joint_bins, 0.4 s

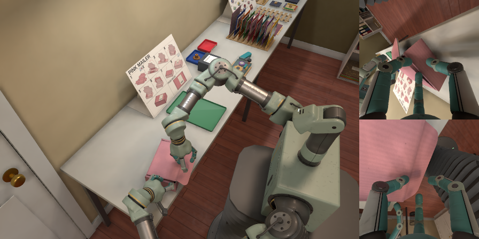R joints 109 13 -117 95 -81 81 54, 435 -22 102, -23 4 -97, -96 15 24, 46, tips 0 -33 148, 26 15 147, -26 15 147. L joints 58 41 -56 96 -103 88 99, 489 94 71, -9 -71 -70, 12 69 -72, 34, tips 0 26 147, 22 -13 147, -20 -13 146. Torso joints 266. Base. Camera 229 570 1105, 24 -62 -75, -93 -36 0

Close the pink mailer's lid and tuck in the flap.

158 129 131 168 104 113 179 83 128 129 127 128 128 128 128 128 128 128 128 128 128 128 128 128 62 128 128 128 128 128 128 126 128 129 128 128 128 128
